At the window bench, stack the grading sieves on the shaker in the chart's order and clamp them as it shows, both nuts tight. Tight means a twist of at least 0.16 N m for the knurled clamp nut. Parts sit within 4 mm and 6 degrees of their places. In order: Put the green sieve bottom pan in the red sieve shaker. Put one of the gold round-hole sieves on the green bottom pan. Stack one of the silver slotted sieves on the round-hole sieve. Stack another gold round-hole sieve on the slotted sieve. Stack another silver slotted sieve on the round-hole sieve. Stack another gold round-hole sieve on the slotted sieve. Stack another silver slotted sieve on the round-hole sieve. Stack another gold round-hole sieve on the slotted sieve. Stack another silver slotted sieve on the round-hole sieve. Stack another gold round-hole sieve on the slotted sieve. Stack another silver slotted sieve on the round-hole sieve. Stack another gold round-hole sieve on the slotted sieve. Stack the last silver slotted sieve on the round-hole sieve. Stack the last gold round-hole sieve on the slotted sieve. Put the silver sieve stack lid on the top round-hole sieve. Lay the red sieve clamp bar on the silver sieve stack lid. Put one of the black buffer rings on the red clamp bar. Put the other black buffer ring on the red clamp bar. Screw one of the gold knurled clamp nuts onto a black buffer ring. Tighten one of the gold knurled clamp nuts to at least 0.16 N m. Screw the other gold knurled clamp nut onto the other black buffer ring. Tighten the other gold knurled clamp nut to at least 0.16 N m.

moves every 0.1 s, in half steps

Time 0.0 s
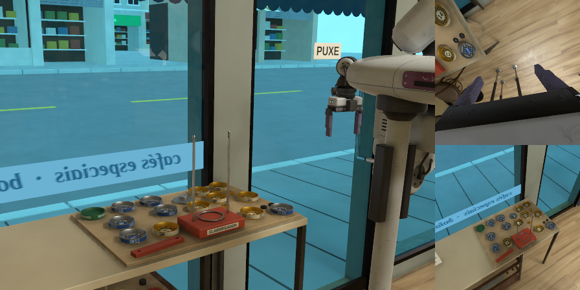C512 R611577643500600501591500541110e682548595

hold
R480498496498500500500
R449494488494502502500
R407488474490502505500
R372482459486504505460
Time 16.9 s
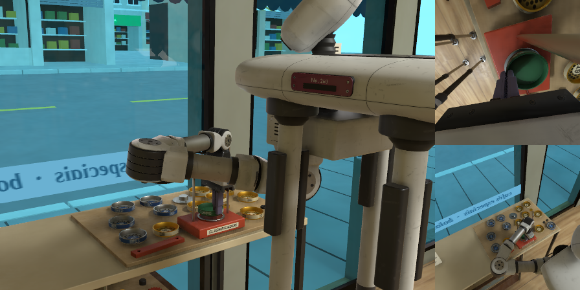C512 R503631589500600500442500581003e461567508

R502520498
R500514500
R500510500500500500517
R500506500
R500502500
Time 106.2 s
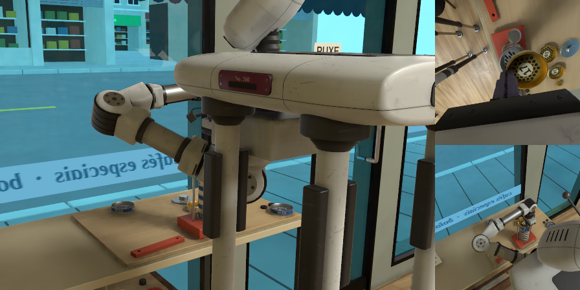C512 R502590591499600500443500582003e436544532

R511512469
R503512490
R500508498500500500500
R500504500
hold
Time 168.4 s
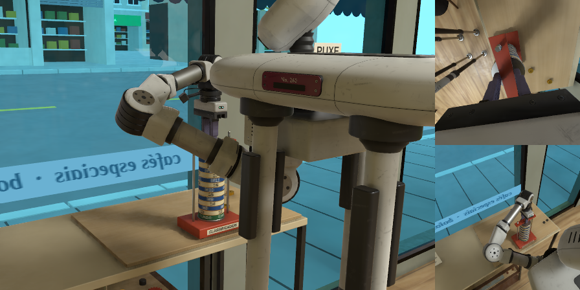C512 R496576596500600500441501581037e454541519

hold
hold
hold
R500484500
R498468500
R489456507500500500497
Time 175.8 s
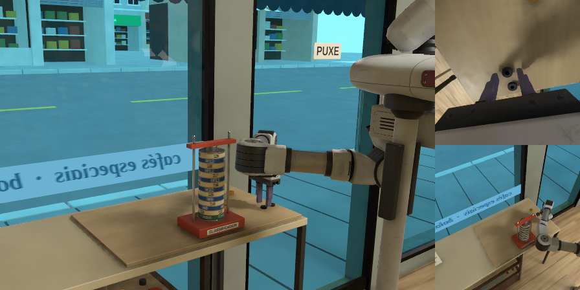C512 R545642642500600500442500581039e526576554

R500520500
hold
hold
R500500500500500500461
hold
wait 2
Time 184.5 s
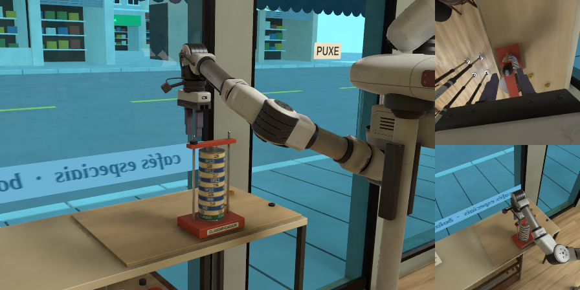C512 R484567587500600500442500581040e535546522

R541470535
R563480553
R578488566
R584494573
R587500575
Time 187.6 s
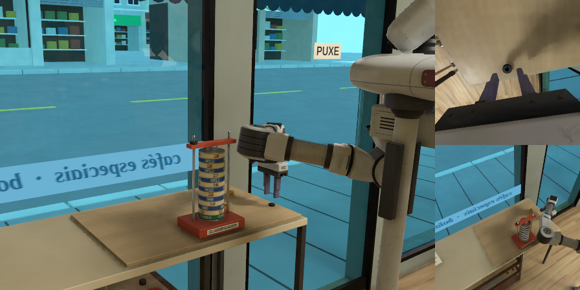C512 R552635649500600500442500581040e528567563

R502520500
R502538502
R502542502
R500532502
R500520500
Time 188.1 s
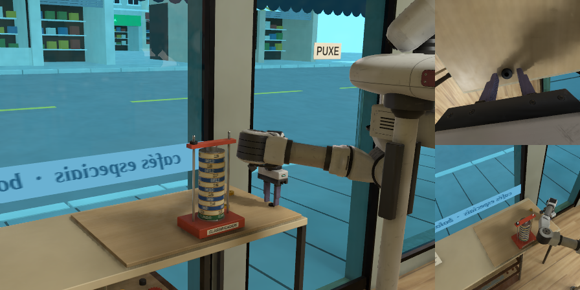C512 R552643649500600499442500582040e527571564

hold
hold
R500500498500500500460
hold
hold
hold
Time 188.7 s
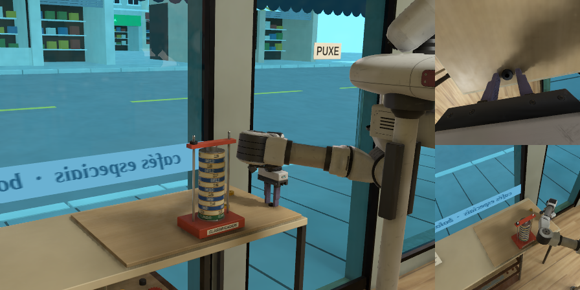C512 R552644649500600500442500582027e527571563

hold
hold
R500498500
R500488500
R500474500
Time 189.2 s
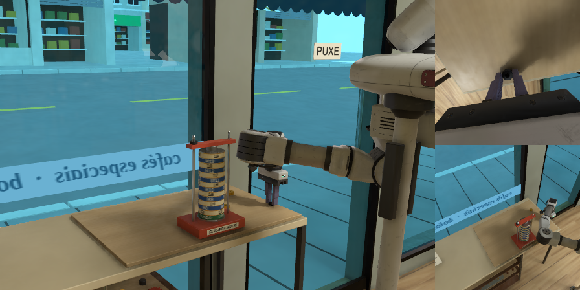C512 R552642649500600500442500582022e527571563

R500454500
R500444500
R500460500
hold
hold
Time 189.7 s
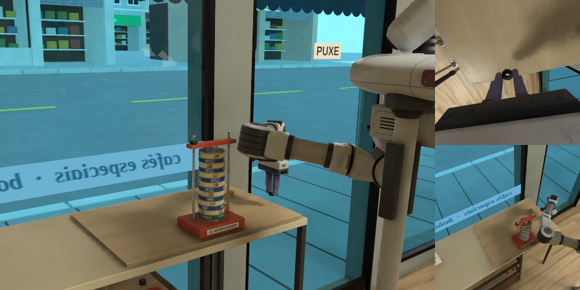C512 R552634649500600500442500581022e528566563

hold
R487472487
R472444472
R461418461
R456410456
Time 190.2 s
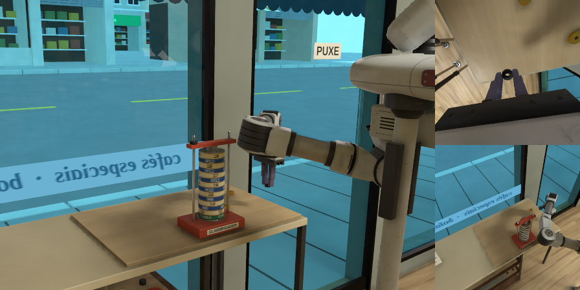C512 R547622643500600500442500582022e528562556

R452404454
R452404454
R452404454
R454404454
R454404454
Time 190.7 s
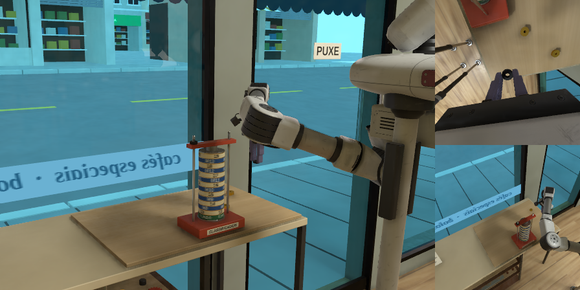C512 R535597631500600500442500582022e530551543

R454404454
R452404454
R452404454
R452406452
R450410450
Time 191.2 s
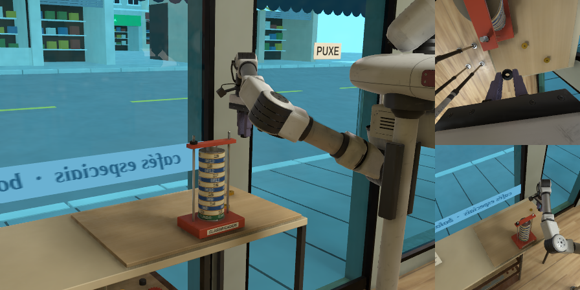C512 R523572619500600500442500582022e534542535

R443422443
R438438437
R443462441
R454482452
R474500472
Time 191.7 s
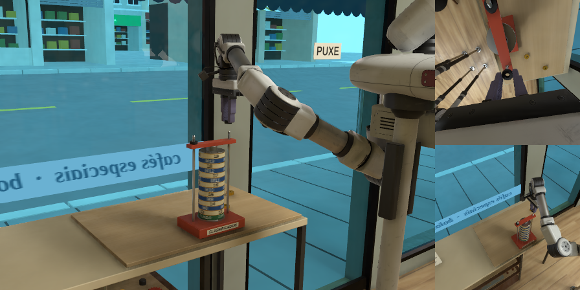C512 R509561605500600500442500582022e537539528

R491508491
R500508500
R500506502
hold
hold
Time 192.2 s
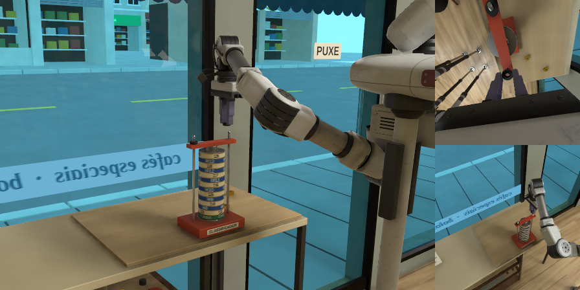C512 R509562605500600500442500582022e537540527

hold
R502500500
R504504502
R506508503
R506508505
R506508503
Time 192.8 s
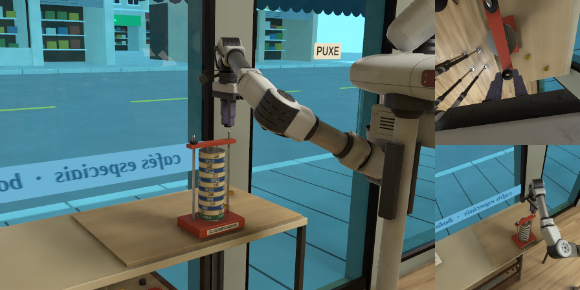C512 R510564606500600500442500581022e537540527

R506510503
R504512502
R502510502
R500510500
R500510500
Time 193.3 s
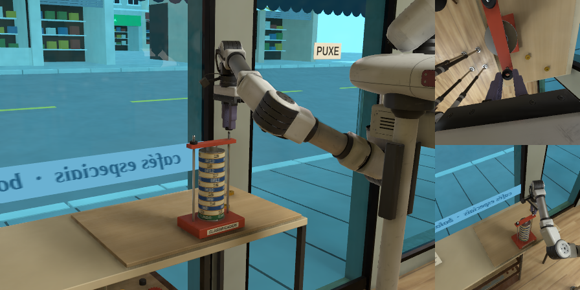C512 R511566606500600500442500582022e536541527

R500508500
R500508500
R500508500
R500508500
R500506500
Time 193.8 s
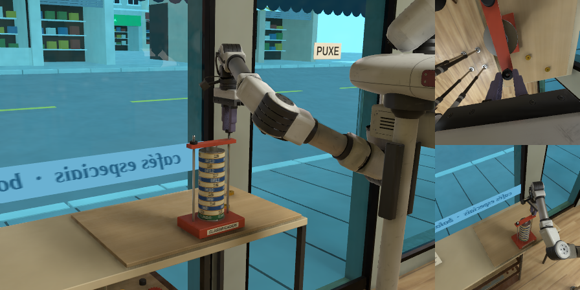C512 R511568606500600500442500582022e536543526

R500504500
hold
hold
R500514500
R500528500
R500528500
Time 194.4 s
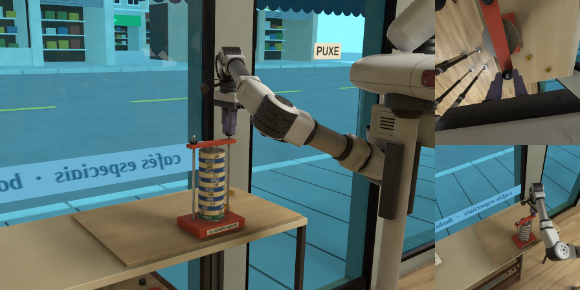C512 R511571606500600500442500582022e535544525

R500516500500500500518
hold
hold
hold
hold
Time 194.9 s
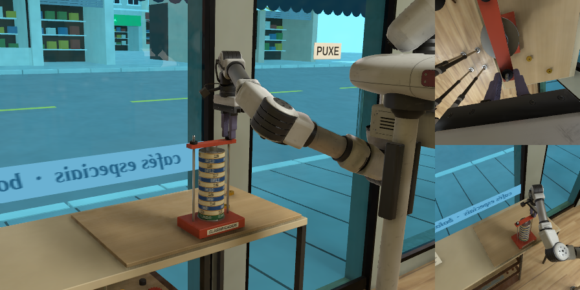C512 R511573606500600500442500581034e535545525

hold
hold
hold
R500488500
R500476500
R500464500
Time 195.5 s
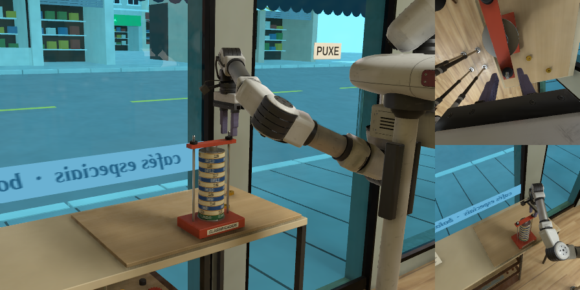C512 R511570606500600500442500582040e535544525

R500460500500500500506
R500458500
R500460500
R500474500
R500490500
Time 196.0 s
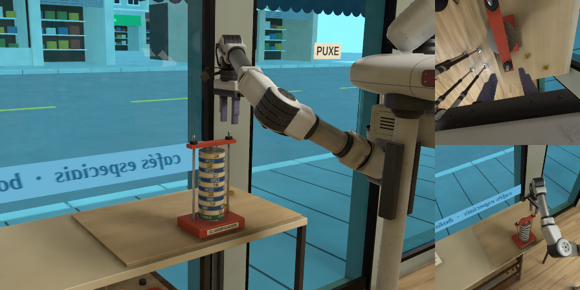C512 R511561606500600500442500582046e537540528

hold
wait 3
B499499500
B498494500
B496486500
B493478500
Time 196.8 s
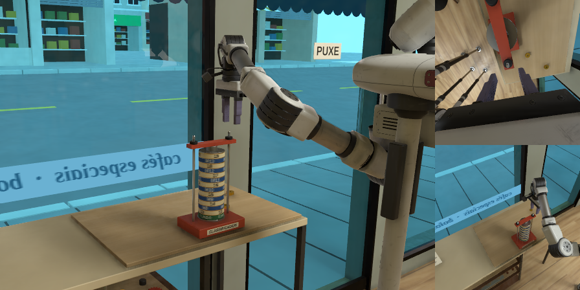C512 R514562607500600500442500581046e539540529

B490471500
B488465500
B487461500
B487459500
B487458500
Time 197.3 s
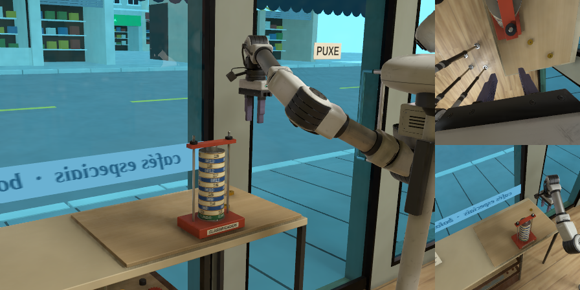C512 R533562613500600500442500582046e557540534

B487459500
B487461500
R500500500 B488464500
B489469500
B492475500
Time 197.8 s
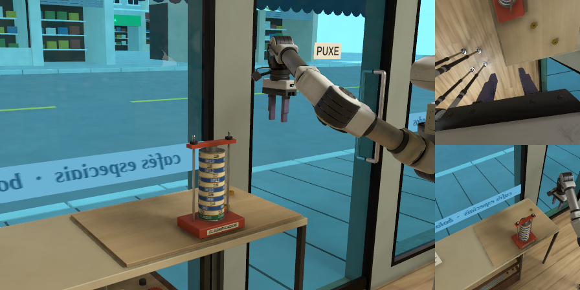C512 R552561619500600499442500582046e576540540

B494482500
B497490500
hold
hold
hold
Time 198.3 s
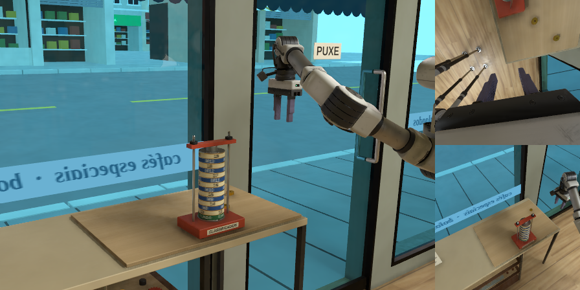C512 R555562620500600500442500582046e581540542

hold
hold
R483522507
R463552517
R448580524
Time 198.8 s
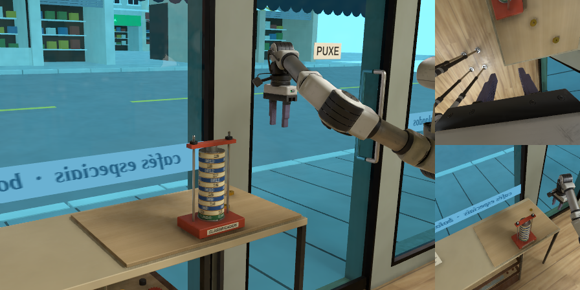C512 R551568622500600499442501582046e580542543

R442592527
R440596527
R438596529
R438596529
R438598527
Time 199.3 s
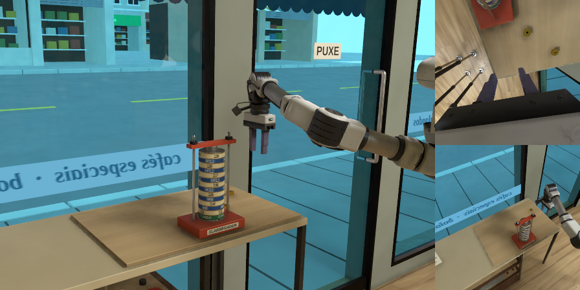C512 R535593629501600499442501582046e574554550

R438598527
R436596527
R436594529
R434594530
R436594527
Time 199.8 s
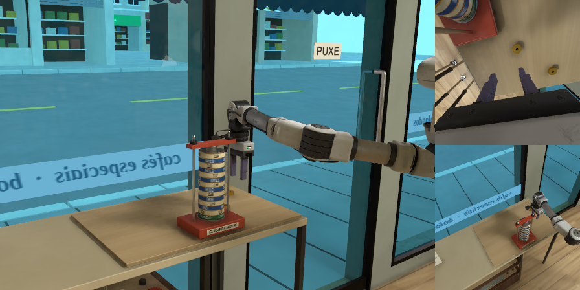C512 R519617636501600499442501582046e571567562

R440592525
R454582520
R471566514
R484542505
R494522502
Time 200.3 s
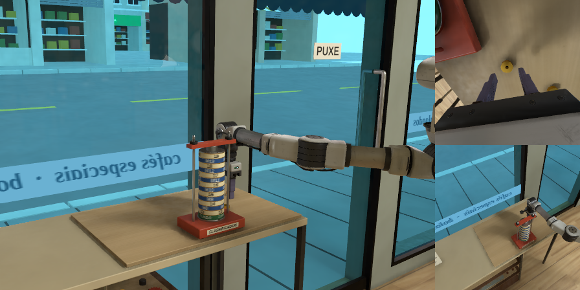C512 R511634640500600499442501582046e571576573

R498508500
R500504500
hold
hold
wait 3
R500502500
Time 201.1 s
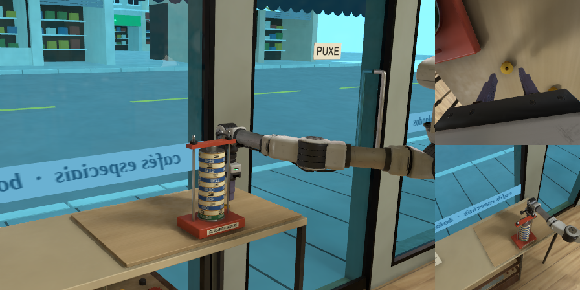C512 R510635640500600499442500582046e571577572

hold
hold
hold
R498520498
R496540496
R498546496
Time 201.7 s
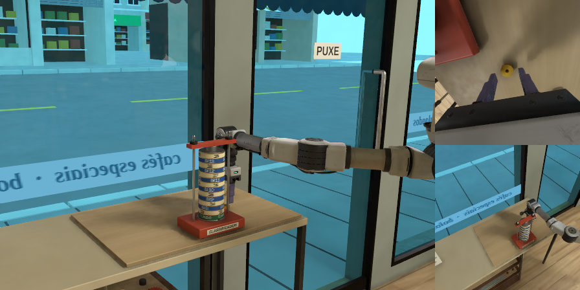C512 R510639639500600499442500582046e571579572

R500536498
R500520500
hold
hold
R500500500500500500460
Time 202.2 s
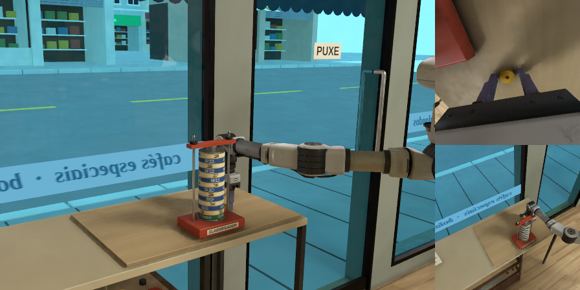C512 R510644639500600499442500582046e571581572

R500500500500500500460
R500500500500500500460
R500500500500500500463
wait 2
R500498500
R500488500
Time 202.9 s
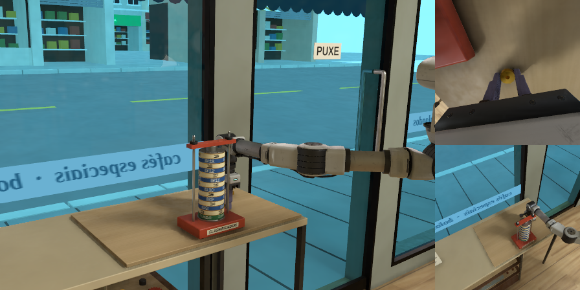C512 R510644639500600499442500582029e571581572

R500474500
R500454500
R500444500
R500458500
hold
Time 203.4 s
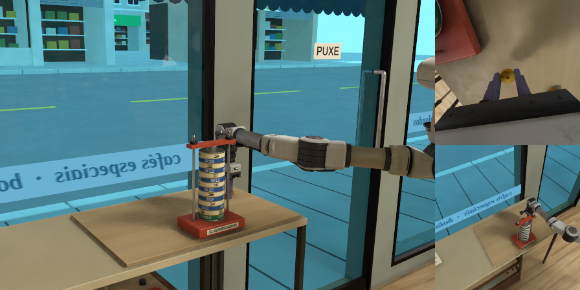C512 R510634639500600500442500582029e571576572

hold
R500500500
R502494500500498500500
R506468499500488500500
R510438499500476500500
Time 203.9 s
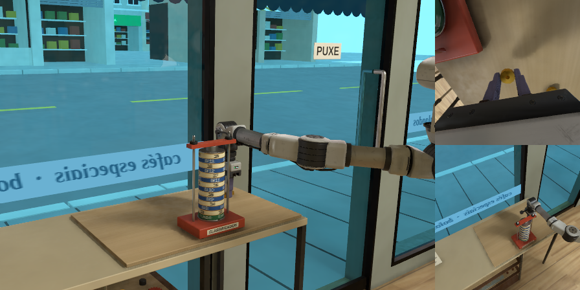C512 R510632639500600499440500580029e571575572

R512412499500468500500
R516400499500464500500
R516392501500460500500
R514392501500460498500
R512392501500460498500
